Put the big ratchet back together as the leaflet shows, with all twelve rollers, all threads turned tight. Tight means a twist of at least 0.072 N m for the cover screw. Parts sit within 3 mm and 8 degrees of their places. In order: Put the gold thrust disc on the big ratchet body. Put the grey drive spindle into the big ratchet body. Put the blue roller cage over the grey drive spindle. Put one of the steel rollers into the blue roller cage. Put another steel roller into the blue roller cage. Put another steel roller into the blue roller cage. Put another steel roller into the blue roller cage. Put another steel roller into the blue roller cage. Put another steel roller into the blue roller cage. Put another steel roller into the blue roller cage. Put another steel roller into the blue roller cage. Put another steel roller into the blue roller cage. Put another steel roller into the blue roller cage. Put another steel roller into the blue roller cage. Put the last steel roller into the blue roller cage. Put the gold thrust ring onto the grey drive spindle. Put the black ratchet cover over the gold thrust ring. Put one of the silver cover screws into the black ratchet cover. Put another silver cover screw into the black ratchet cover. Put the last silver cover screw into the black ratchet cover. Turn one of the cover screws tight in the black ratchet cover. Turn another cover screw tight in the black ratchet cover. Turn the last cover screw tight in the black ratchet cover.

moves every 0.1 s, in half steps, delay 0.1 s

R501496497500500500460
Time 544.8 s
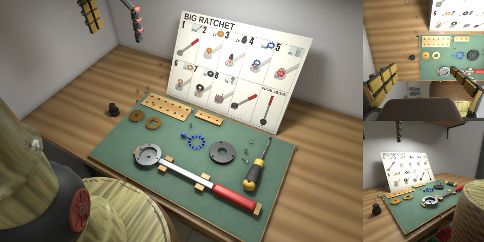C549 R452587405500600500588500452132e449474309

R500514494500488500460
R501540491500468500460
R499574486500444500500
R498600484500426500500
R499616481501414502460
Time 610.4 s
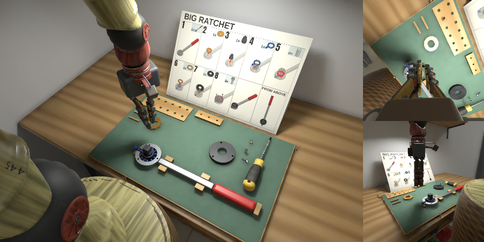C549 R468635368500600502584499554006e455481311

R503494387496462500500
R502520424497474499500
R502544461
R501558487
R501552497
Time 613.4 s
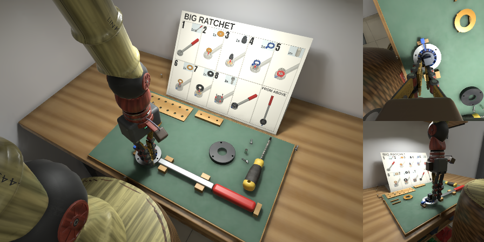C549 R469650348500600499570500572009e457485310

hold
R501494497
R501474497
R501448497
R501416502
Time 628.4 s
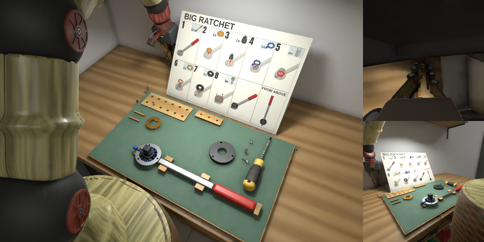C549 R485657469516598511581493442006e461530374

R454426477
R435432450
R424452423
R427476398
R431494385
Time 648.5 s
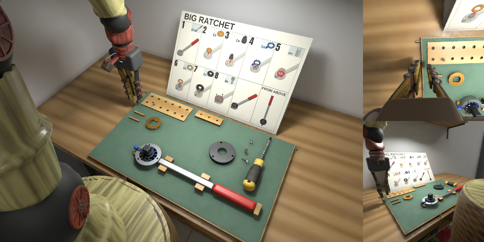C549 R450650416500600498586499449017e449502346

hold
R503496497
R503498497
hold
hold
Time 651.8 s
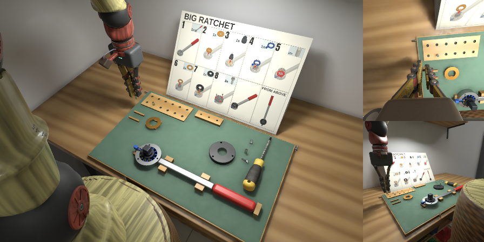C549 R453642409500600501582501443006e450495337

R540498379497520499500
R540498379497522499500
R540498379498522501500
R539498381498520501500
R536500389497518499500
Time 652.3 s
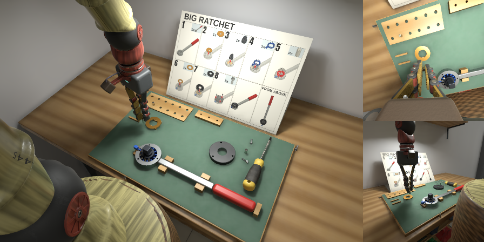C549 R463642379500600501571501429006e454488319

R527508416497514499500
R517516446497510499500
R507514476
hold
R501498497
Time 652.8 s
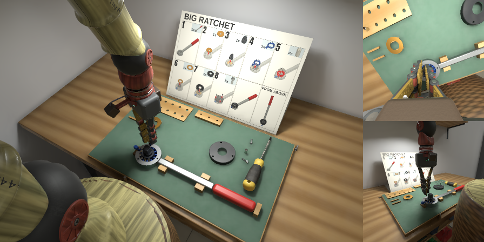C549 R469645361499600500563500422006e456486310

hold
hold
R501498497
hold
R502500499
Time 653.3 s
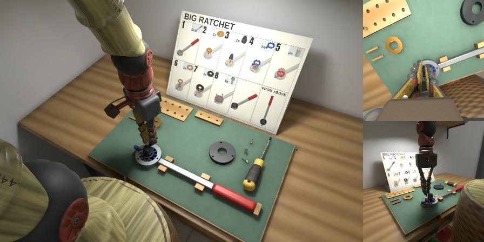C549 R469645361500600500563500422006e456486310

hold
hold
hold
R499498496
R499500496
R499504498
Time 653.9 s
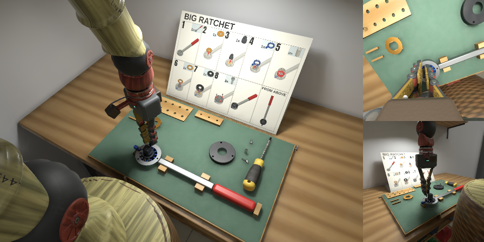C549 R469646361500600500563500422006e456486311

R501506497
R500506496
R500504494
R500504494
R500504496
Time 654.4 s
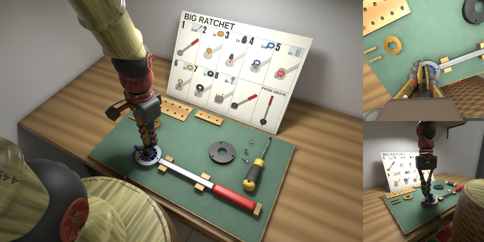C549 R469647361500600500563500422006e456487312

R500506496
R500506496
R500504496
hold
hold
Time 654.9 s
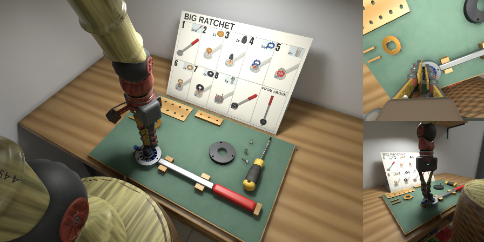C549 R469649361500600500563500422006e456488313

R501498497
hold
hold
R501498497500500500511
hold
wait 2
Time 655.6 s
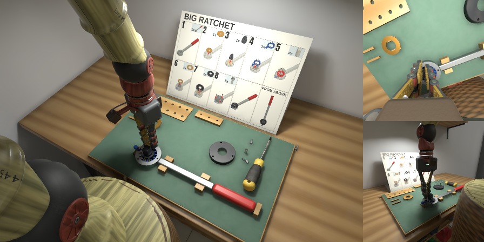C549 R469649361500600500563500422006e457488314

hold
R499496498
R500488504500502500500
R500472515500504500500
R500468548502514499500
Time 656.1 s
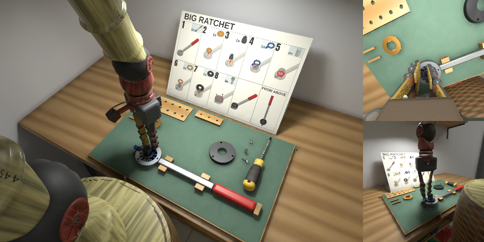C549 R469648362500600500562500421017e456488314

R497480589502528499500
R497494624500540500500
R497500639500544500500
R496498637500544500500
R496498631503542501500
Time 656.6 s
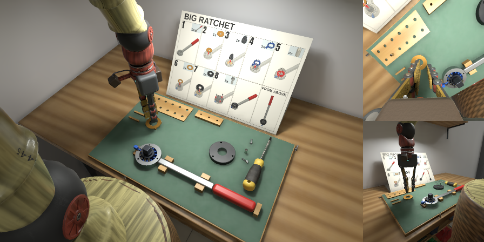C549 R468646388500600499538499407017e456491326

R495502612503536501500
R498514581504526500500
R498516544502516499500
R500508515
hold
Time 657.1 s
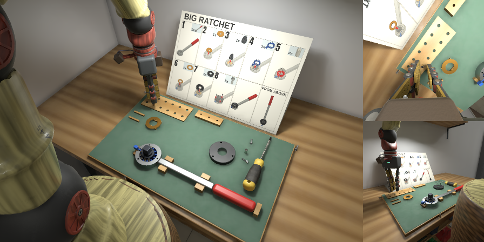C549 R467649410500600499514499401017e457500342

hold
R501496497503500501500
hold
hold
hold
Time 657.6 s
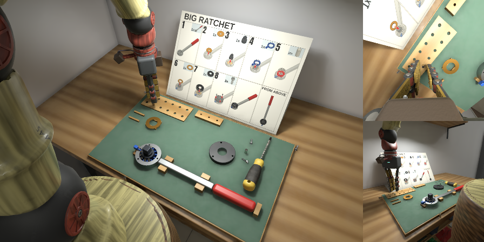C549 R467648410500600500514500401017e457500342

hold
R500496496
R500494496
hold
hold
hold
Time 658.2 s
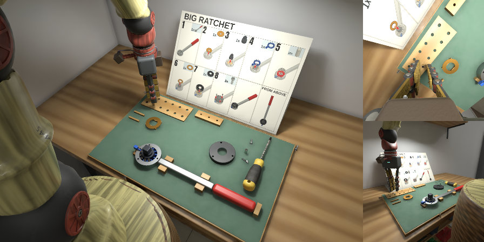C549 R467648410500600500514500401017e457499342

R504502500
R505506502
R504512500
R502514499
R500516496
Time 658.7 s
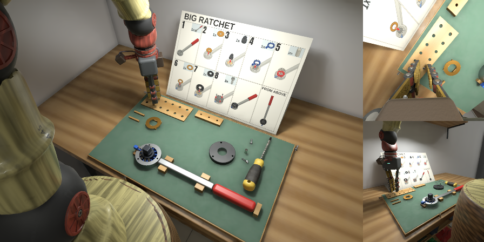C549 R468650411500600500514500401017e457501343

R500514496
R500508496
hold
hold
R501496497500500500483
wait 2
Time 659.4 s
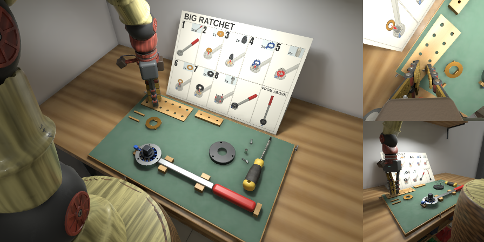C549 R468653410500600500514500401017e458502345

hold
hold
hold
hold
hold
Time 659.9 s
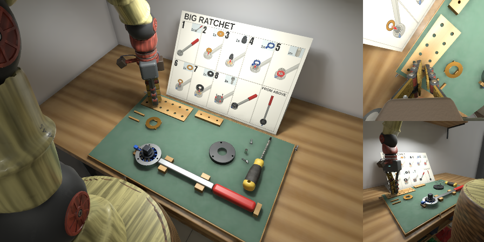C549 R468653410500600500514500401007e458503345

hold
hold
hold
hold
R500480494
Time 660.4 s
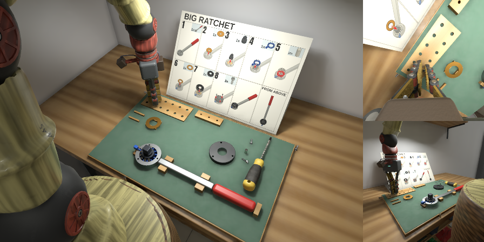C549 R468653410500600500514500401006e458503345

R502462482
R504454451
R508460413
R511466388
R513466381
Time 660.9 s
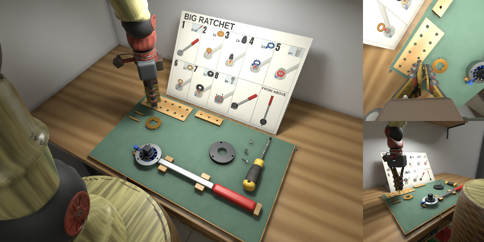C549 R469645399500600501514501401006e457496336

R512468379
R510468378
R510468380
R511472386
R510496410
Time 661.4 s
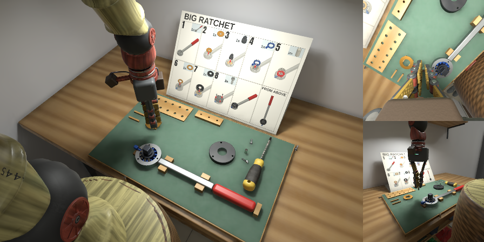C549 R471638369500600501514501401006e456485312

R506520439
R503540471
R502542488
R500528496
hold
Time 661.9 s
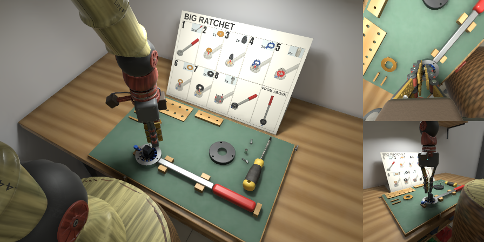C549 R472645359500600499514499401006e456485308

hold
hold
hold
hold
hold
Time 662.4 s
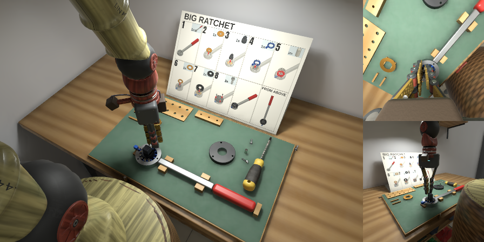C549 R472645358500600500514500401006e457486309

hold
R501498497
R502502499
R503506501
R502508499
R499506496
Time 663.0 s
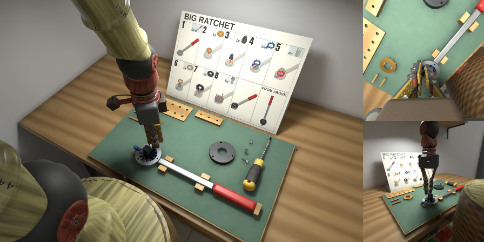C549 R472646359500600500514500401006e457486310

R497504493
R498502494
R500504496
R501506497
R501508497
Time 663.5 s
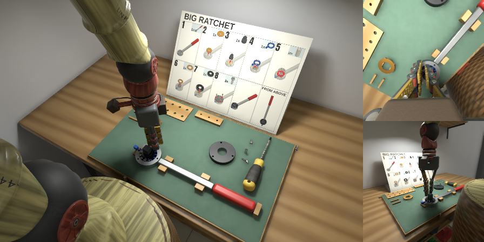C549 R472648359500600500514500401006e457487311

hold
hold
hold
R501498497502500499511
hold
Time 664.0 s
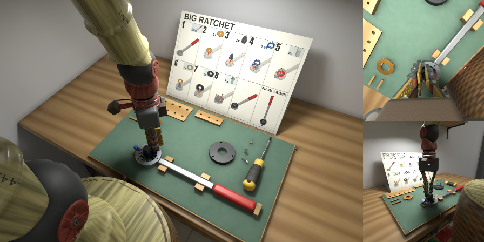C549 R472650359500600500514500401006e458488313

R501498497500500500500
hold
hold
hold
R499492498
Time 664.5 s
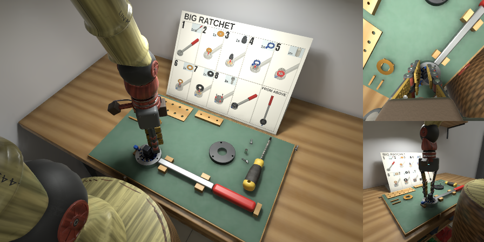C549 R472650359500600500514500401018e458488313

R499474498
R499452496500502500500
R486436482500512500500
R468436463500524500500
R443470439500540500500
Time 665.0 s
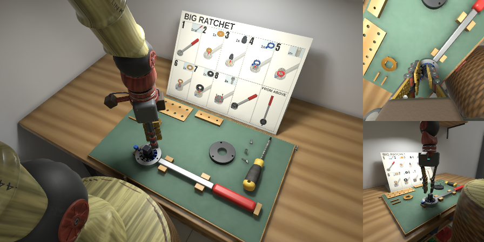C549 R471642358500600500511500401018e455484305

R425512420500552500500
R420542413498560501500
R429548423499556503500
R451550446499538503500
R475548469
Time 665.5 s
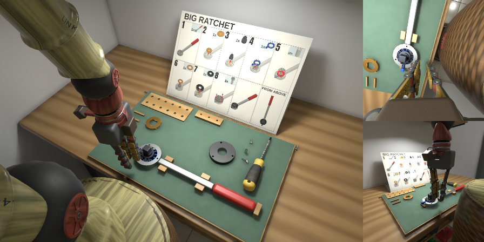C549 R454644341501600500470501405018e449482294

R491532488
hold
hold
hold
hold
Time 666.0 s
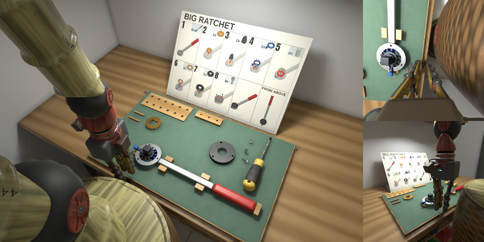C549 R451651337500600500463500407018e449485299

hold
R500500500
hold
hold
hold
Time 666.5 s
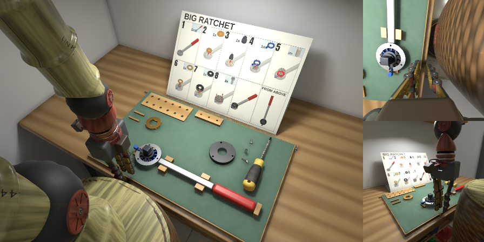C549 R451651337500600500463500407018e449485300

R504502499
R504506500502500499500
R504512500
R502514499
R500514496
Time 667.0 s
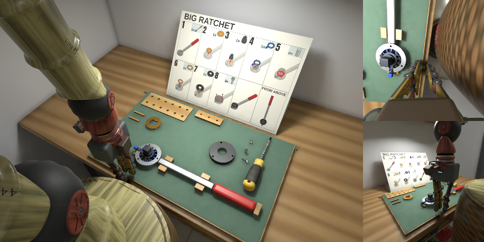C549 R451654338500600500463500407018e449486301

R501512497
R501508497
R501502497
hold
R501496497501500502483
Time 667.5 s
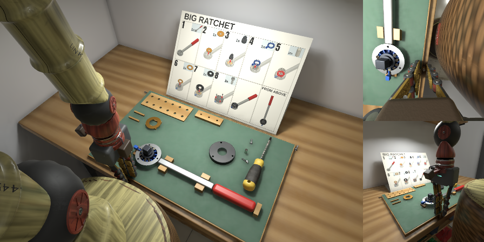C549 R452656338500600500463500407018e449488305

hold
hold
hold
hold
hold
